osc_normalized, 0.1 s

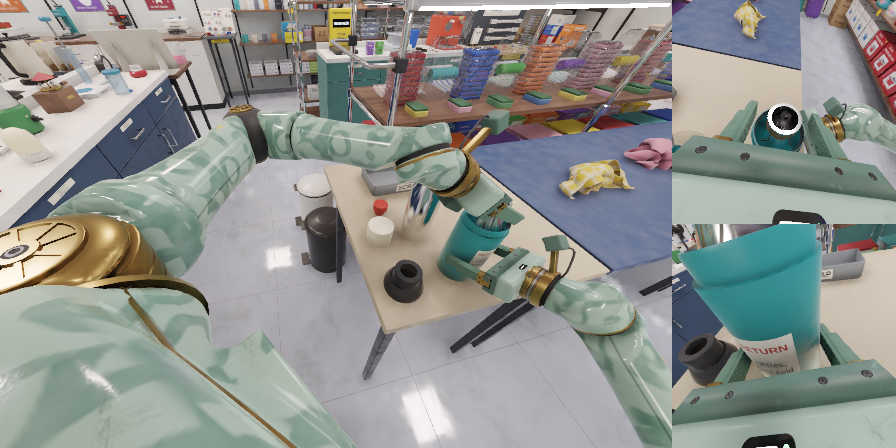R 591 48 65, 25 92 -32, 96 -26 0, 85. L 593 49 206, 68 -52 -52, -60 -80 0, 71. Base. Camera 172 55 468, 51 47 -72, 68 -74 0

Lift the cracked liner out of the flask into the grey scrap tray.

[0.000, 0.000, 0.000, 0.000, 0.000, 0.000, -0.36, 0.001, -0.004, 0.002, 0.000, 0.000, 0.000, 0.31, 0.000, 0.000, 0.000]
